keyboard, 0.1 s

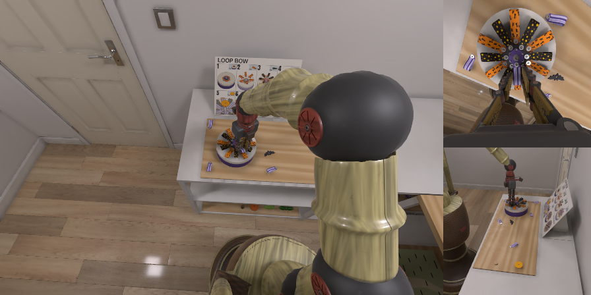R 90 744 437, 1 100 -1, 89 0 45, 24. Base. Camera 850, 0 86 51, 100 0 0

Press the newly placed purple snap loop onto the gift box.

> r7 w1 k3 q2 l2 x24
